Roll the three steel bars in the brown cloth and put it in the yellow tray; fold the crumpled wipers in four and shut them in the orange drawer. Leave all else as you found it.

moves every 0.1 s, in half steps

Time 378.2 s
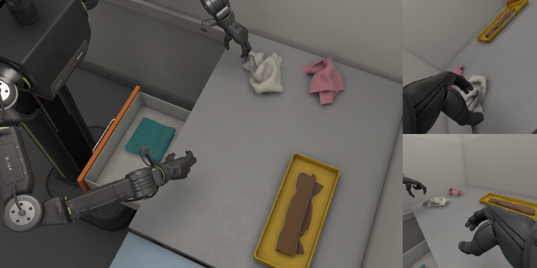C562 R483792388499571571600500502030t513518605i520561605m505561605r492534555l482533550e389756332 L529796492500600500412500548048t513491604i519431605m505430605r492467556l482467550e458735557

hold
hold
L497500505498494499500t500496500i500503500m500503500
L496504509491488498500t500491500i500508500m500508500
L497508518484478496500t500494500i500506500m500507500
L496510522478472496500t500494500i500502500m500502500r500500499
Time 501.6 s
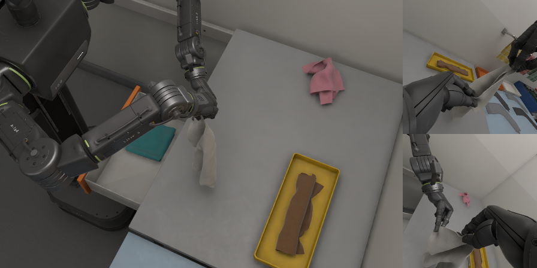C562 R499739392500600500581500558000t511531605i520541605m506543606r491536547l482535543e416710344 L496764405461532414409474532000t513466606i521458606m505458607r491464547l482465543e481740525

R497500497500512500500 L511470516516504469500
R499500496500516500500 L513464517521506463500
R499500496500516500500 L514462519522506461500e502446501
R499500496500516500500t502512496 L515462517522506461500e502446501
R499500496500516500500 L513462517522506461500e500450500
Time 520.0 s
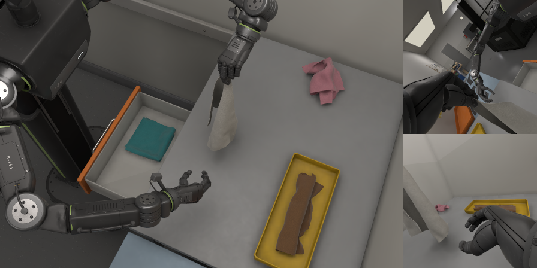C562 R495788371516553583598500481028t512519604i520559605m505559605r491534556l482533550e392752331 L516729414495595470564526572000t512466606i521459605m505458607r491464547l482465543e482703494

hold
hold
hold
hold
hold
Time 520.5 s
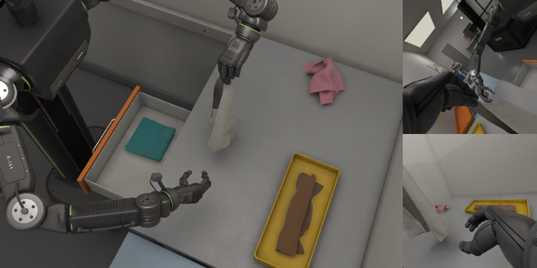C562 R495788371516553583598500481028t512519604i520559605m505559605r491534556l482533550e392752331 L516729414495595470564526572000t512466606i521459605m505458607r491464547l482465543e482703494

hold
hold
hold
hold
hold
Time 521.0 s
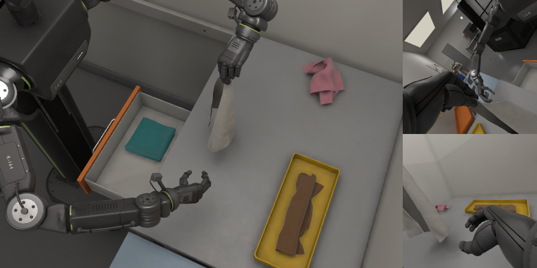C562 R495788371516553583598500481028t512519604i520559605m505559605r491534556l482533550e392752331 L516729414495595470564526572000t512466606i521459605m505458607r491464547l482465543e482703494

hold
hold
hold
hold
hold
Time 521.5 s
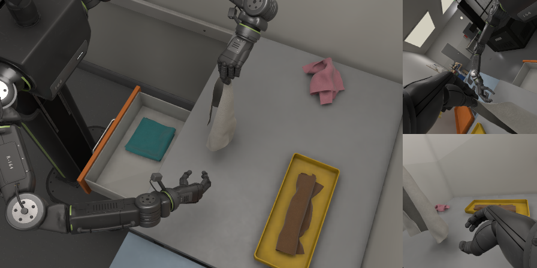C562 R495788371516553583598500481028t512519604i520559605m505559605r491534556l482533550e392752331 L516729414495595470564526572000t512466606i521459605m505458607r491464547l482465543e482703494

hold
hold
hold
hold
hold
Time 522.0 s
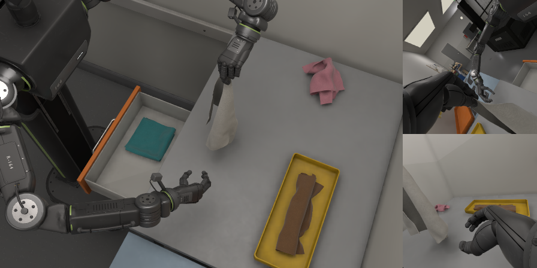C562 R495788371516553583598500481028t512519604i520559605m505559605r491534556l482533550e392752331 L516729414495595470564526572000t512466606i521459605m505458607r491464547l482465543e482703494

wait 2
Re503510503
R499498502e500526508 Le498498492
Re498544515
Re496556522 L497498503
Re497562526
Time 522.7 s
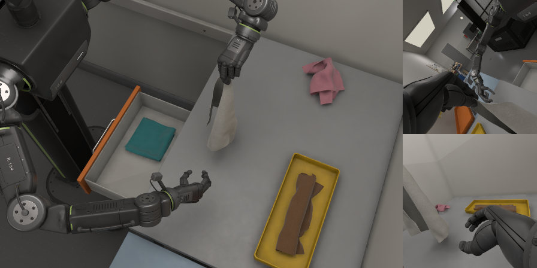C562 R496788371516553583598500481028t512519604i520559605m505559605r491534556l482533550e391757333 L516729414495595470564526572000t512466606i521459605m505458607r491464547l482465543e482703494

R497500503t500502500i500499500m500498500e497560528
R494500510500508500500t500504499m500498499e489550522
R489496520502516499500t500502500m500498500e479530508
R480492533502528499500t500503500m500498500e465508493
R472488547504536499500t501506499i500497500m500497499r500500498l500500499
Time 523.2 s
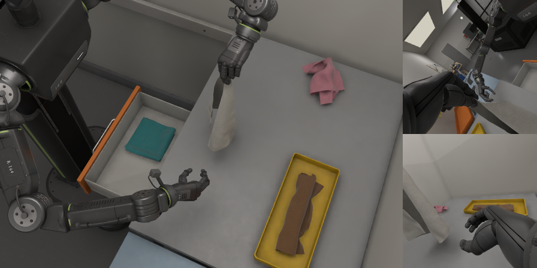C562 R495788373521553582597501475024t513521604i520558605m505557605r491534556l482533550e388765336 L516729414495595470564526572000t512466606i521459605m505458607r491464547l482465543e482703494

R467486559503542497500t500499500i500499500m500501500r500499500l500500501
R463486568505542496500t500498500m500501500
R464484572507544494500r500500501
R465482570507546494500
R468482565507548494500e480594562
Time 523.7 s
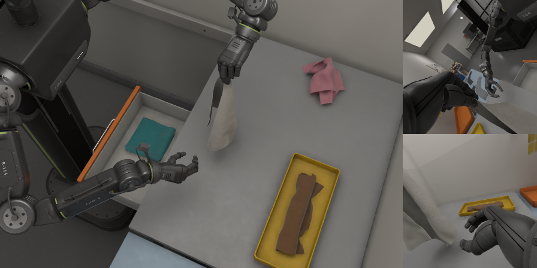C562 R489786385544551574586500449023t513521604i520557605m505557605r492534556l482533550e379771337 L516729414495595470564526572000t512466606i521459605m505458607r491464547l482465543e482703494

R470482562505550495500
R481486559505546495500
R496492559503540497500
R514500558503530497500
R529508560502522499500
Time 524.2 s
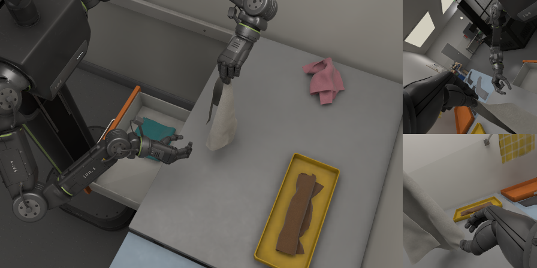C562 R486783395563548561570500428024t513521604i520557605m505557605r492534556l482533550e380787352 L516729415495595470564526572000t512466606i521459605m505458607r491464547l482465543e482703493

R540512562500518500500
R544514560500516500500e558532575
R544514560500514500500e557524571
R545514558500510500500
R545514558500506500500
